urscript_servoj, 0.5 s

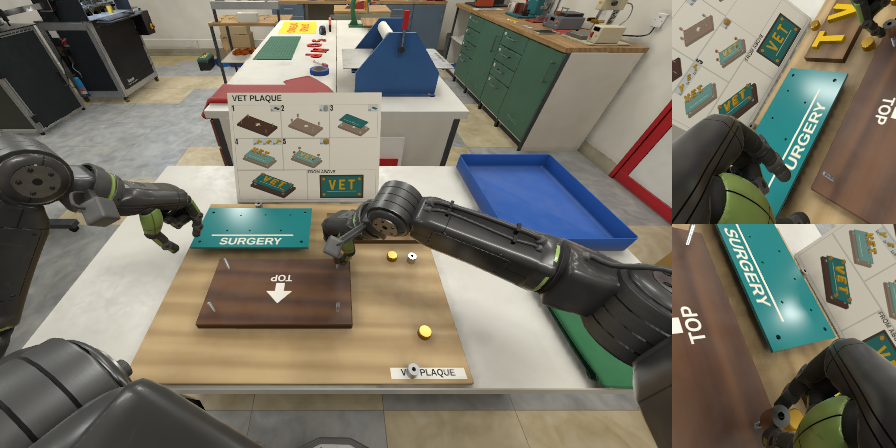R joints 80 3 -87 87 65 -58 25, 437 179 75, 0 0 -100, 45 90 0, 5, tips 15 33 124, 16 61 125, 6 45 63, -10 43 56, -22 42 51. L joints -21 54 59 132 81 -99 2, 295 424 164, -1 -1 -100, -98 19 1, 17, tips 15 -25 125, 15 -69 125, 6 -44 74, -10 -40 66, -21 -39 60. Torso joints 410. Base. Camera 97 36 533, 65 29 -70, 40 -92 0
servoj([1.3912, 0.0461, -1.5121, 1.5223, 1.1350, -1.0064, 0.4281]) # right
rq_move(241) # right
set_thumb([0.015, 0.033, 0.124]) # right
set_index([0.016, 0.061, 0.125]) # right
set_middle([0.006, 0.045, 0.063]) # right
set_ring([-0.010, 0.043, 0.056]) # right
set_little([-0.022, 0.042, 0.051]) # right
servoj([-0.3641, 0.9453, 1.0312, 2.2996, 1.4060, -1.7235, 0.0391]) # left
rq_move(211) # left
set_thumb([0.015, -0.025, 0.125]) # left
set_index([0.015, -0.069, 0.125]) # left
set_middle([0.006, -0.044, 0.074]) # left
set_ring([-0.010, -0.040, 0.066]) # left
set_little([-0.021, -0.039, 0.060]) # left
set_torso([0.410])
set_base([0.000, 0.000, 0.0000])

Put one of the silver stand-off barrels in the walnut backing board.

servoj([1.3696, 0.0462, -1.5249, 1.5165, 1.1146, -0.9897, 0.4277]) # right
rq_move(255) # right
set_thumb([0.017, 0.043, 0.121]) # right
set_index([0.017, 0.051, 0.122]) # right
set_thumb([0.015, -0.024, 0.125]) # left
set_middle([0.006, -0.044, 0.075]) # left
set_base([0.000, 0.000, -0.0001])
